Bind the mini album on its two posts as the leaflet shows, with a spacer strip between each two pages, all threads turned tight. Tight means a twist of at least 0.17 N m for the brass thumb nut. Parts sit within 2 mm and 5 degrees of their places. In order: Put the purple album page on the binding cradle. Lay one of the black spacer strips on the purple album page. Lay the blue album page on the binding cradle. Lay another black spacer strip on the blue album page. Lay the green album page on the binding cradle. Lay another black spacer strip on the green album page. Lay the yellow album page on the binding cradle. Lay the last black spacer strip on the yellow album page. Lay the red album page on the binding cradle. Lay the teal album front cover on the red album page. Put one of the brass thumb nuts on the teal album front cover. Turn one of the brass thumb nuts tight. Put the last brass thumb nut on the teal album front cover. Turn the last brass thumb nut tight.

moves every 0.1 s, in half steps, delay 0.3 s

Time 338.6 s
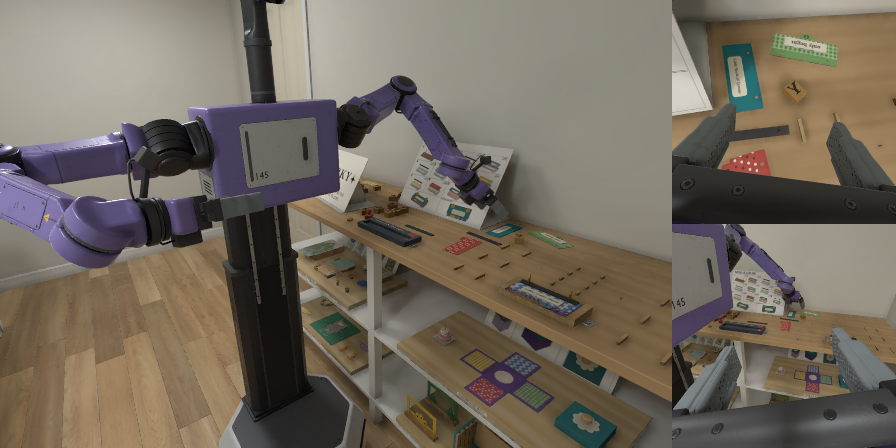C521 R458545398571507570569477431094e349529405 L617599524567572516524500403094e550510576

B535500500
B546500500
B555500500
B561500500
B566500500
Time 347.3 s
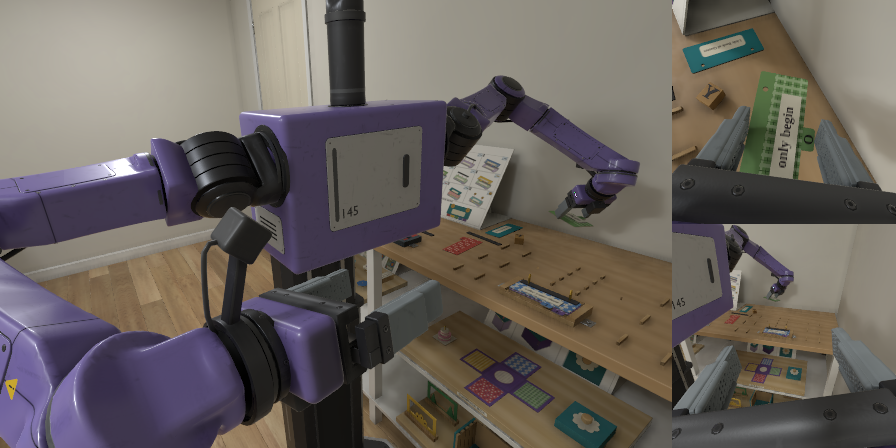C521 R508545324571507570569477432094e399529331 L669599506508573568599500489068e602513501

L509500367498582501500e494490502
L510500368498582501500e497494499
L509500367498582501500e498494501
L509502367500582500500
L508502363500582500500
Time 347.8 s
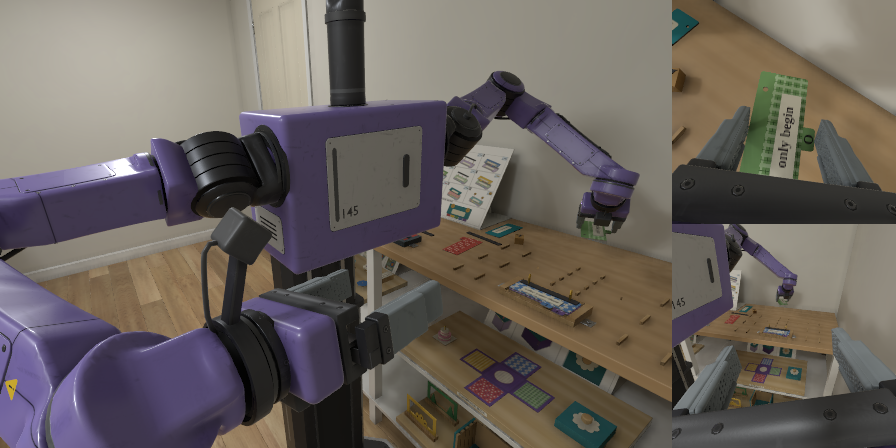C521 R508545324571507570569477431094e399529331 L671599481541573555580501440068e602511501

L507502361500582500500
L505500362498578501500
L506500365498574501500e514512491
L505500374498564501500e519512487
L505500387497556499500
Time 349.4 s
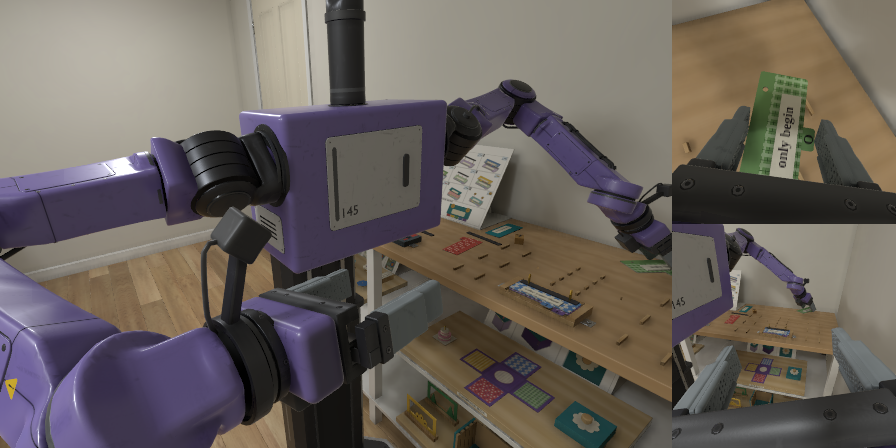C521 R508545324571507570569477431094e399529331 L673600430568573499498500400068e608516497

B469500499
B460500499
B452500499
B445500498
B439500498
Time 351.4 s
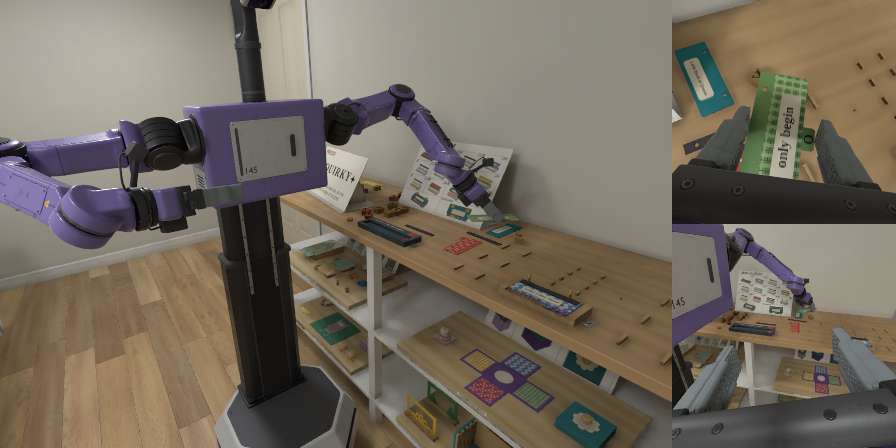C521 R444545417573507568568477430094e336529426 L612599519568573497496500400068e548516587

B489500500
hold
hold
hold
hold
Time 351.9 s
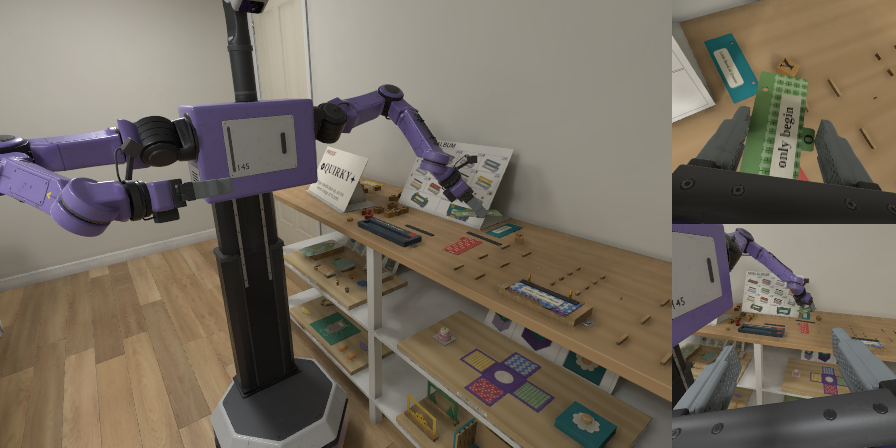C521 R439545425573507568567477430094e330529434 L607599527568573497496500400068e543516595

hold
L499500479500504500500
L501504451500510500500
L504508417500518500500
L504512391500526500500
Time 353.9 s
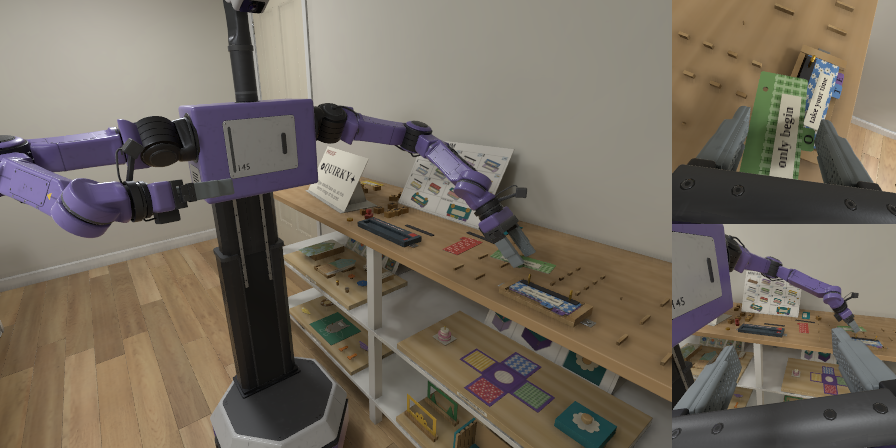C521 R439545424573507568568477430094e331529434 L610607450547573450427500432068e561545556

L502506428500516500500
L501504451
hold
hold
hold
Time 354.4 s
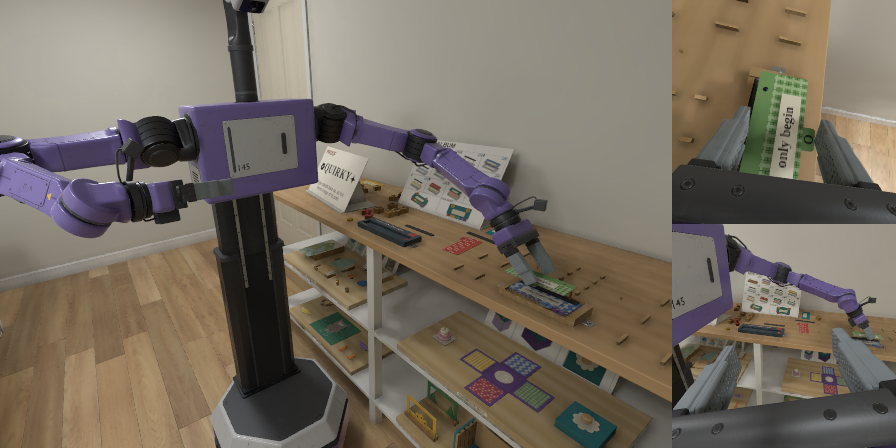C521 R439545424573507568568477430094e331529434 L610609434539573444418500443068e560549541

hold
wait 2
L505500503
L508502506
L511502509
L511502509
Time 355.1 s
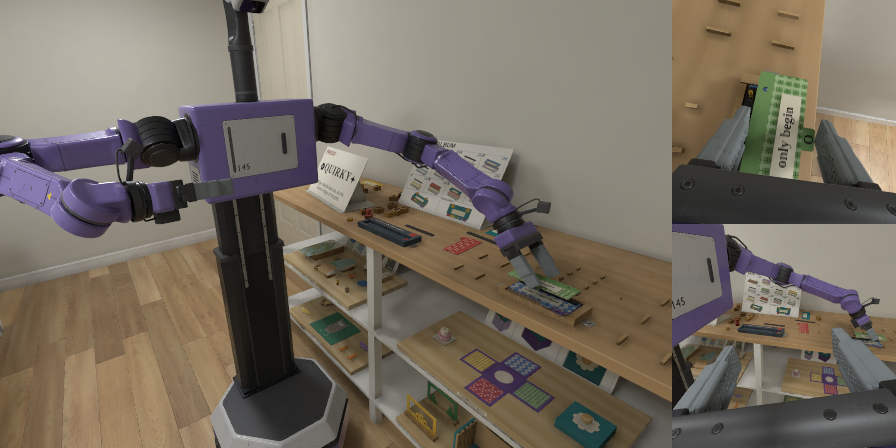C521 R439545424573507568568477430094e331529434 L610609432539573443417500444068e560549540

L511502509498502501500
L513504508
L513504508
L511506507
L508508506
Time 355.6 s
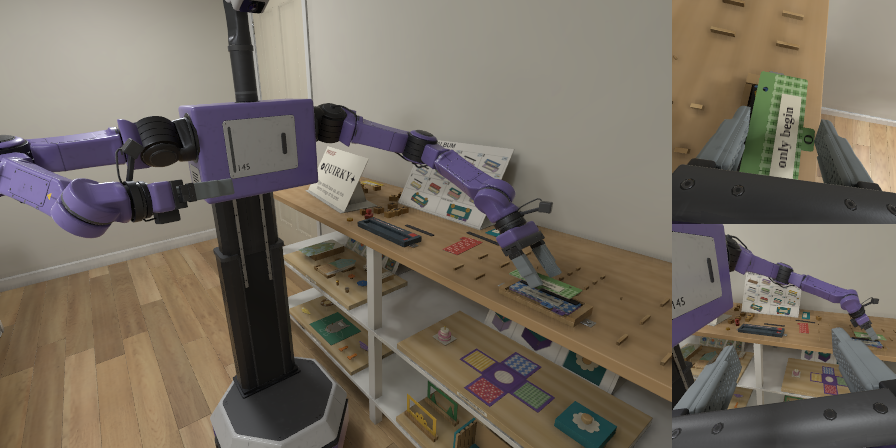C521 R439545424573507568568477430094e331529434 L612609434538573443417500444068e560549541

L506512504
L503514501
L500516500
L500514500
L500514500
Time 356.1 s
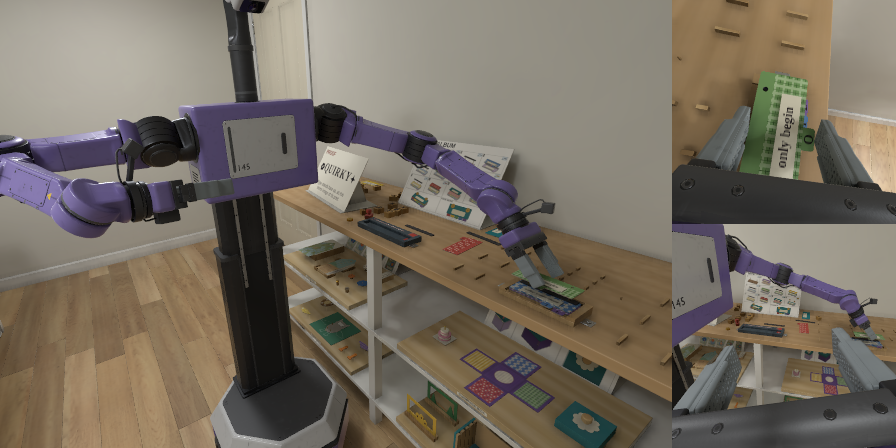C521 R439545424573507568568477430094e331529434 L614610435538573443417499444068e560550541

L501514502
L500514500
L500514500
L500516500
L500516500
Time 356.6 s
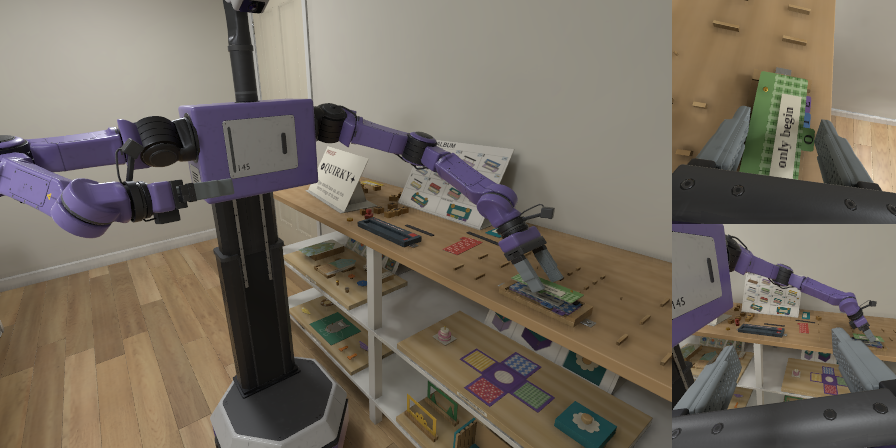C521 R439545424573507568568477430094e331529434 L614613435538573443417499444068e560551540

L500520500
L500524500
L502502499501500502500
L500502500
hold
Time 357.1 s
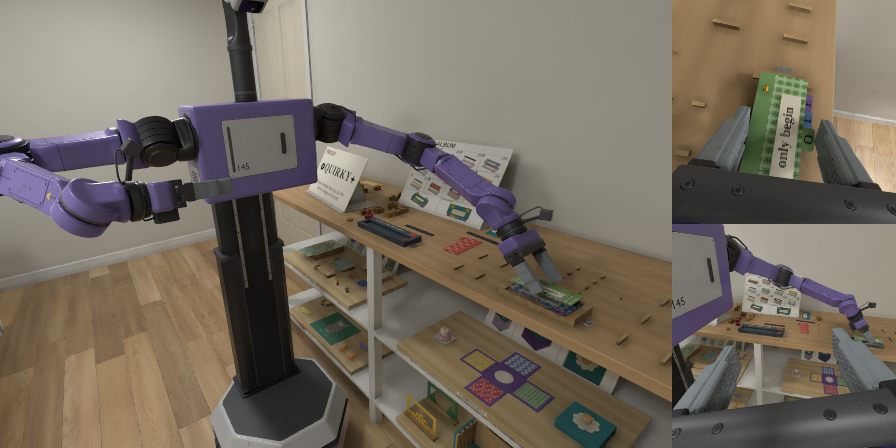C521 R439545424573507568568477430094e331529434 L614614435539572442417500444068e559551540

hold
hold
hold
hold
L497500499
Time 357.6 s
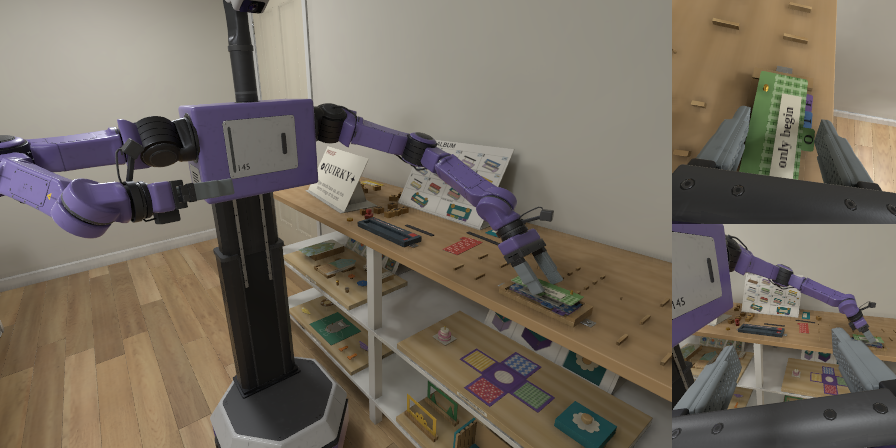C521 R439545424573507568568477430094e331529434 L614614435538572442417500444068e560551540

L497498499
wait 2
L500502500
L500506500
L500510500
L500512500
L500514500
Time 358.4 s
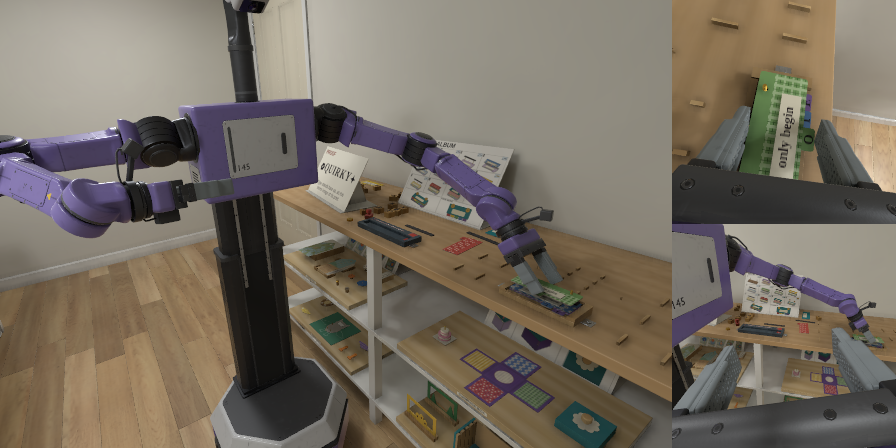C521 R439545424573507568568477430094e331529434 L614614435538572442417500444068e560551540

L500514500
L500514500
L500512500
hold
hold
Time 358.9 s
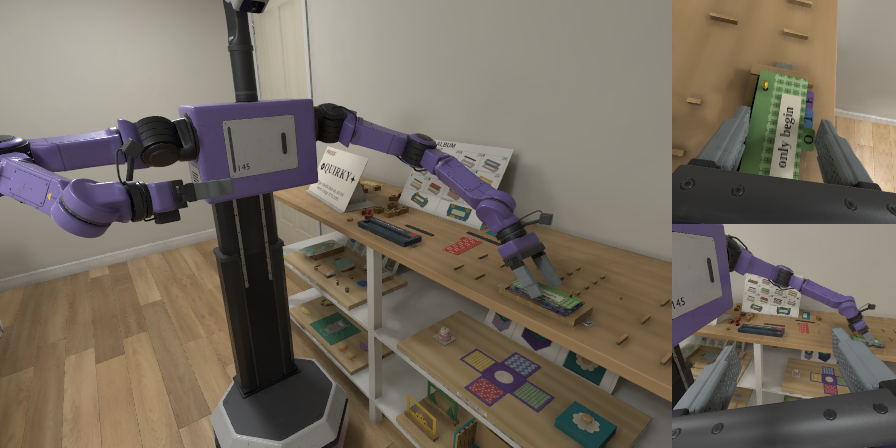C521 R439545424573507568568477430094e331529434 L614617434538572442417500444068e559552539

hold
L500502500500500500510
L500502500500500500508
hold
hold
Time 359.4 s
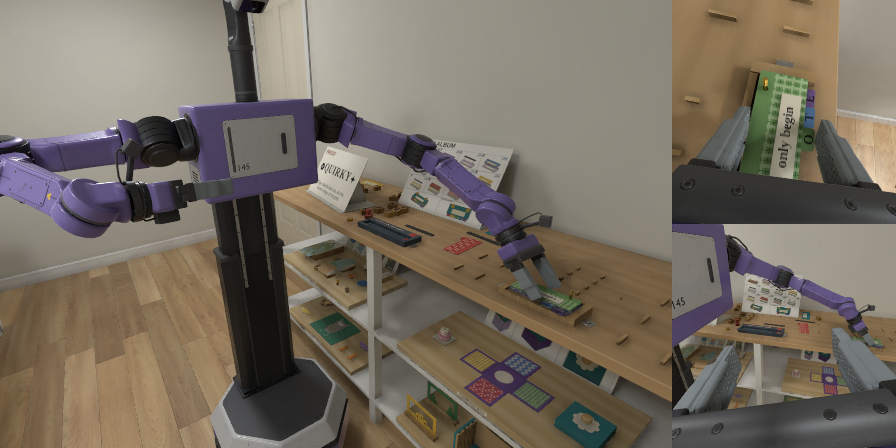C521 R439545424573507568568477430094e331529434 L613618434538572443417500444078e559552539

L499494503
L499476509
L500458519
L500446546
L498446577501502502500
L498460610
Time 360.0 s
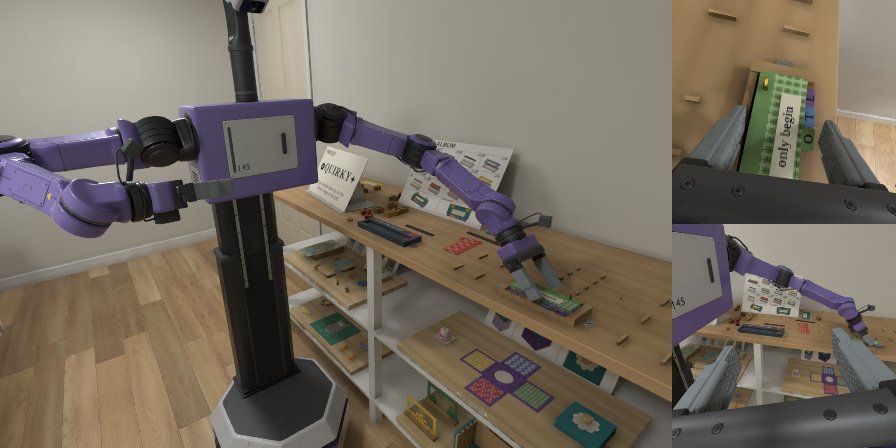C521 R439545424573507568568477430094e331529434 L613617435538572442417500444076e560551540

L497474632503502501470
L497490644503502501500
L496496649503504501500
L497500651
L495502651503504501500
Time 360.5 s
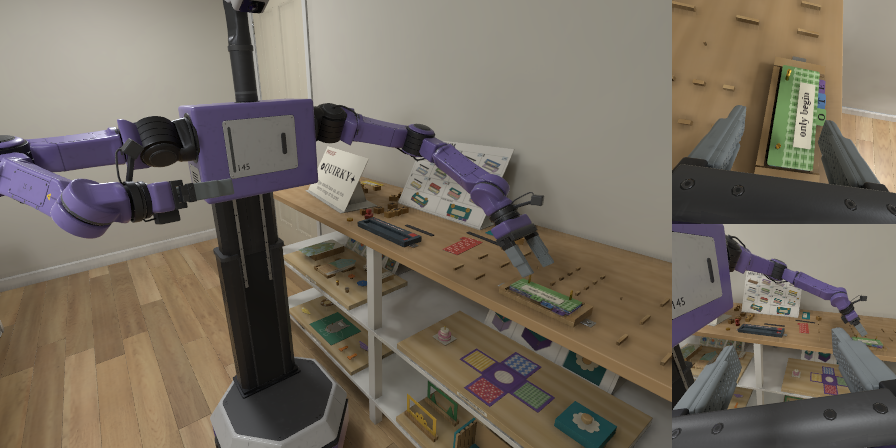C521 R439545424573507568568477430094e331529434 L613608451538573443417500445052e561543559

L495502653503504501500
L495500653501504502500
L497500652501504504500
L497500652501504502500e451432575
L497500652503504501500
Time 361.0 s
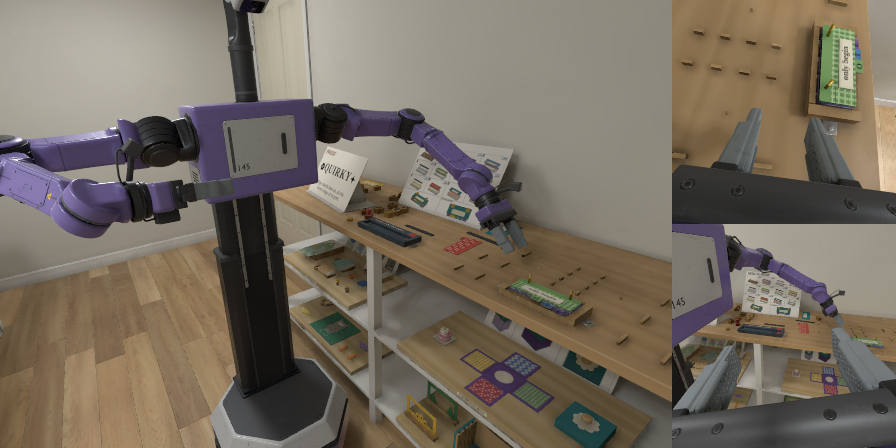C521 R439545424573507568568477430094e331529434 L613608479536573443415500447046e555532580

L497500652503504501500
L499498650503504501500
L500500647
L497502640
L498504629500502500500
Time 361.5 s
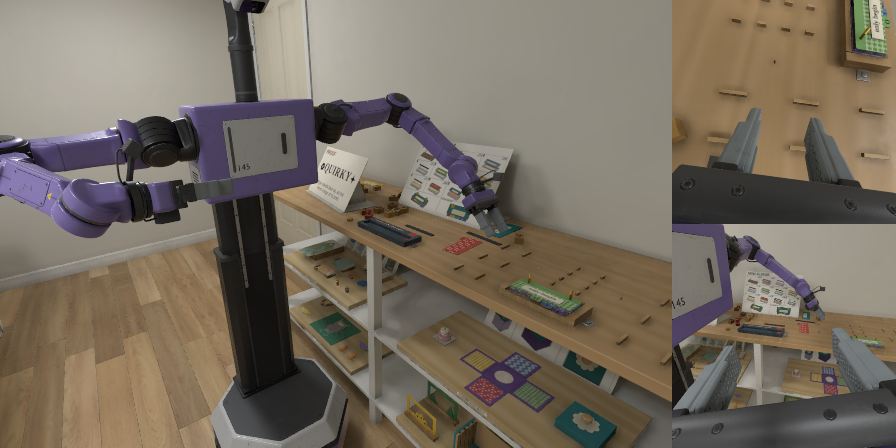C521 R439545424573507568568477430094e331529434 L612608508534575443414500449046e545521593

L495510613500504500500
L496518596e459518535
L496528573
L498534553
L499528530
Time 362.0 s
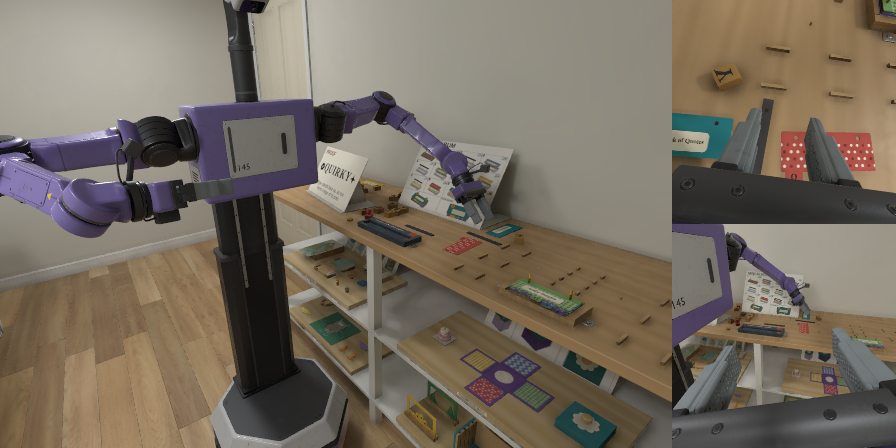C521 R439545424573507568568477430094e331529434 L612609533533575443413500450046e534523604

hold
hold
hold
hold
L503520497503500501480
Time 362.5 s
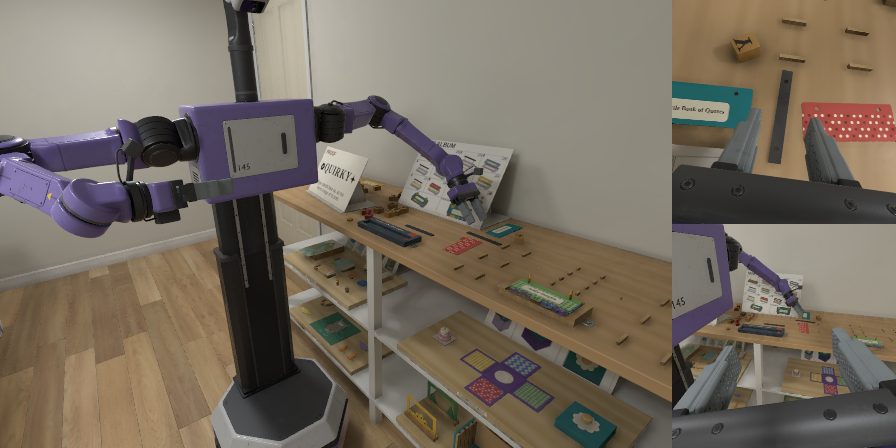C521 R439545424573507568568477430094e331529434 L611614541532575442413500451046e532525606

L504538492
L507554489
L506556487
L505548490
L502536493
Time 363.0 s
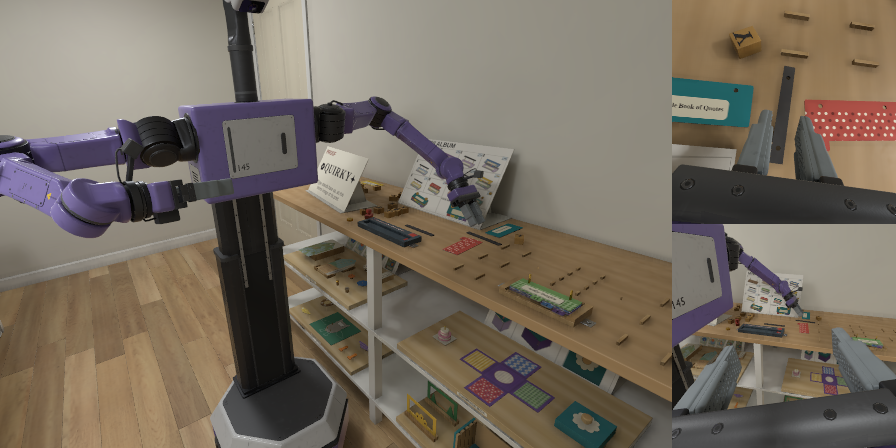C521 R439545424573507568568477430094e331529434 L612618540532576443413500451026e534527604

hold
hold
L500504500
hold
hold
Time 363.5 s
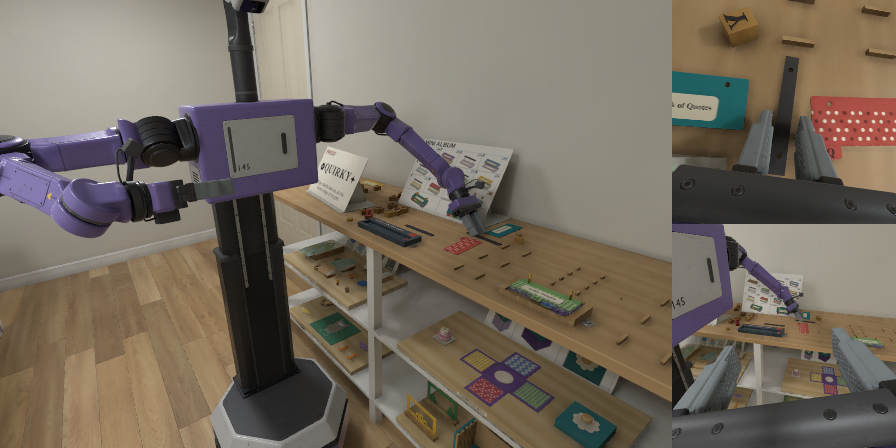C521 R439545424573507568568477430094e331529434 L613624539532576443413500451026e537531602

L500504500500500500474
hold
hold
hold
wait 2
L502488499
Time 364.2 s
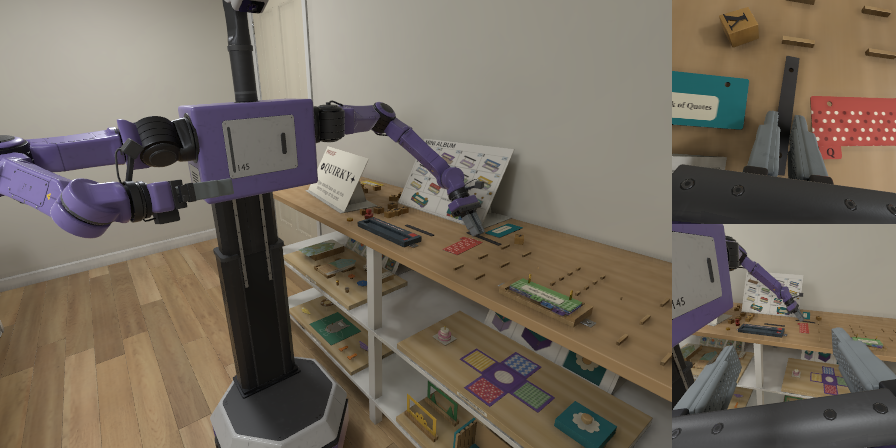C521 R439545424573507568568477430094e331529434 L612624539532575443413500451015e537531602

L501468497
L500440487
Re498500501 L498420473e493448504
L493418439
L492426406500498500500
L491450377
L491474358
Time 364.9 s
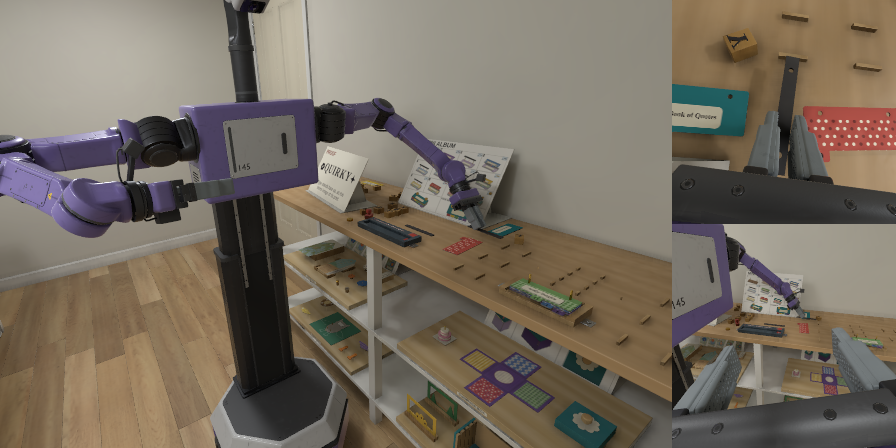C521 R439545424573507568568477430094e331529434 L612614536532576443413500451015e536525603

L488490348500498500500
L485498345
L483500346498496501500
L484500347
L486500349498494501500
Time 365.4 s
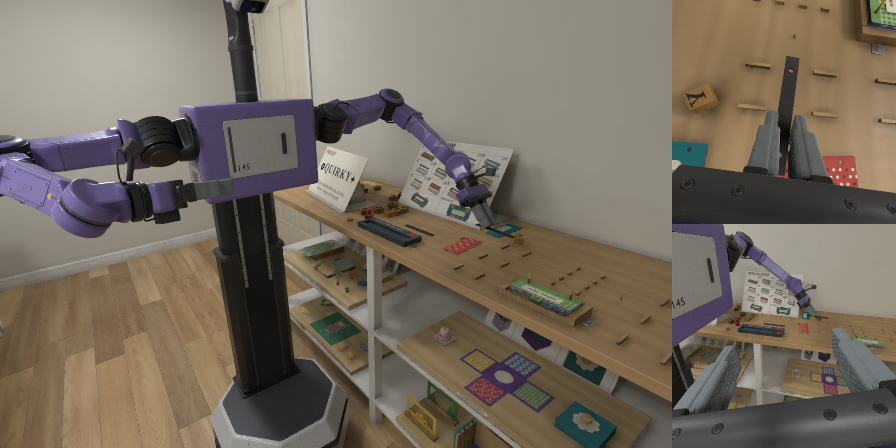C521 R439545424573507568568477430094e331529434 L611608511533576444413501450015e545520593

L489500350
L490498348499494498500
L490498348
L490498348499496498500e533576403
L489498350499496498500e527574396
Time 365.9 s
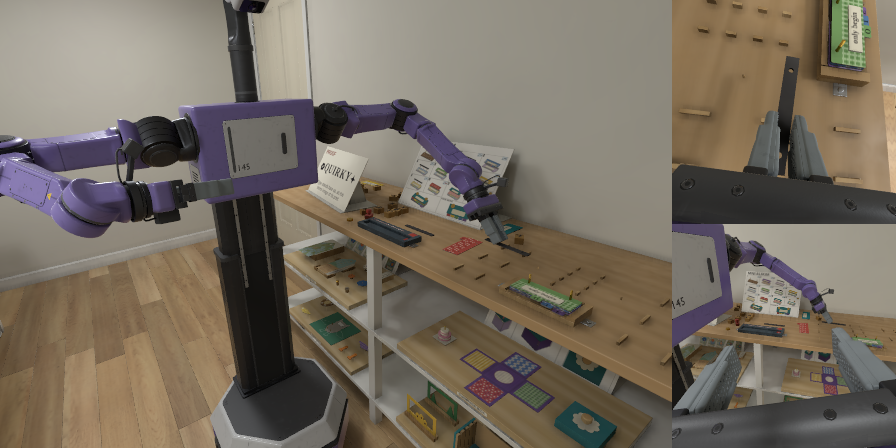C521 R439545424573507568568477430094e331529434 L608609483533576444415499448015e555531581

L489500358
L489500369
L489500384500498500500
L492498397
L493498414
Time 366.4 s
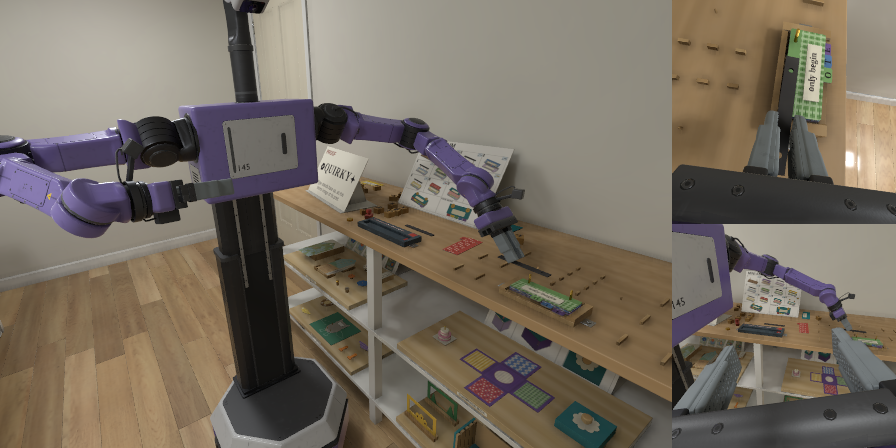C521 R439545424573507568568477430094e331529434 L606609455535576445416500446015e560544561

L493500428
L495500453
L498500473499498498500
hold
hold
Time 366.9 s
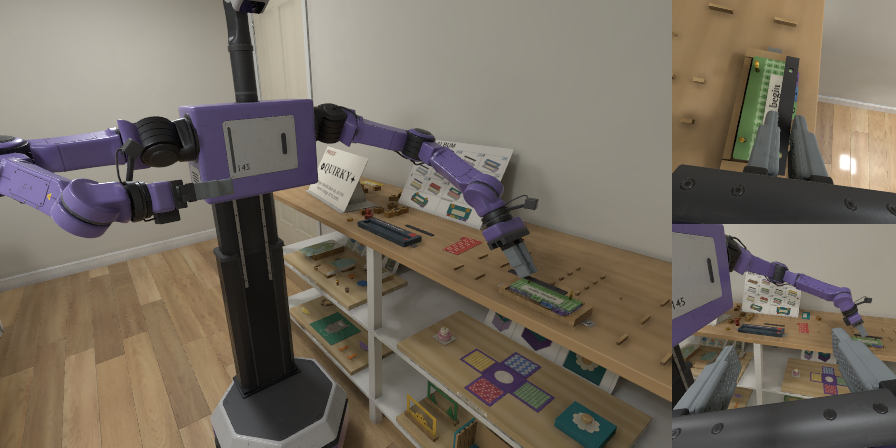C521 R439545424573507568568477430094e331529434 L605609438535576445416500446015e560549547

hold
hold
L513496508
L527494518
L543492530
L551492534
